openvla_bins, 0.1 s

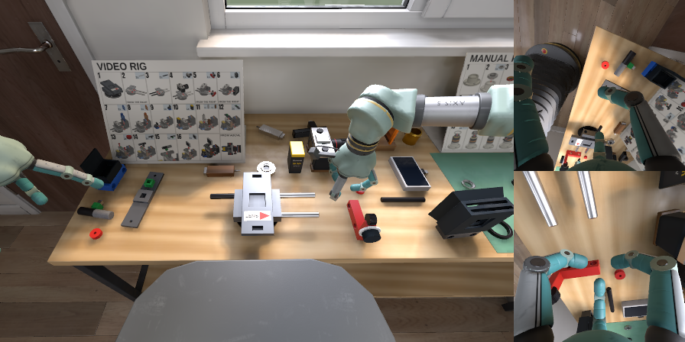R 220 45 616, 1 65 76, 64 -59 50, 37, tips 0 -27 133, 23 13 133, -23 14 133. L -404 56 444, 0 65 76, -78 -48 41, 120, tips 0 6 145, 86 -49 137, -86 -49 138. Base. Head -1 49. Camera 566, 0 -65 -76

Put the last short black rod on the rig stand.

147 129 129 129 135 137 67 128 128 128 128 128 128 128 128 128 128 128 128 128 128 128 215 128 128 128 128 128 128 128 128 128 128 128 128 128 128
